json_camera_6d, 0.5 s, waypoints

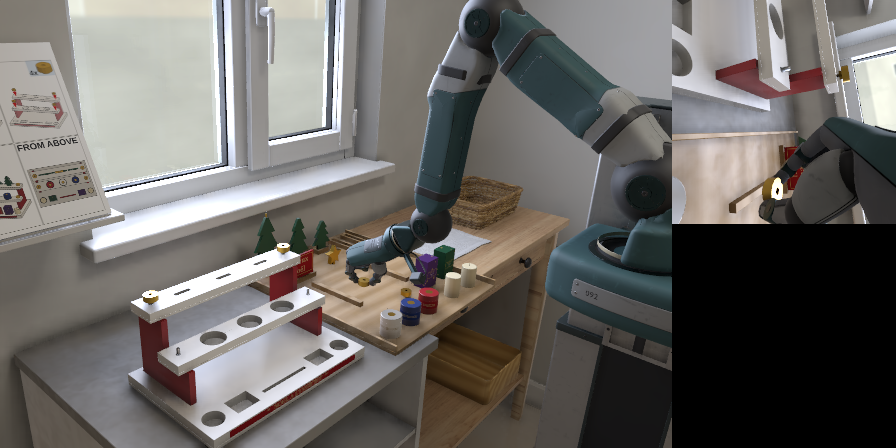R 58 117 1243, -1 60 80, -98 -15 10, 10, tips 15 28 125, 15 62 126, 7 44 67. Base. Camera 1439, 3 -94 -35
{"arm": {"position": [0.058, 0.117, 1.243], "rotation": [-0.181, 0.782, -0.596, -0.983, -0.152, 0.100], "gripper": 0.010, "thumb": [0.015, 0.028, 0.125], "index": [0.015, 0.062, 0.126], "middle": [0.007, 0.044, 0.067]}, "base": [0.000, 0.000, 0.000]}

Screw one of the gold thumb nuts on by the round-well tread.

{"arm": {"position": [-0.035, 0.089, 1.148], "rotation": [0.010, 0.792, -0.610, -0.990, -0.076, -0.116], "gripper": 0.000, "thumb": [0.015, 0.039, 0.122], "index": [0.017, 0.052, 0.123], "middle": [0.007, 0.044, 0.064]}, "base": [0.000, 0.000, 0.000]}
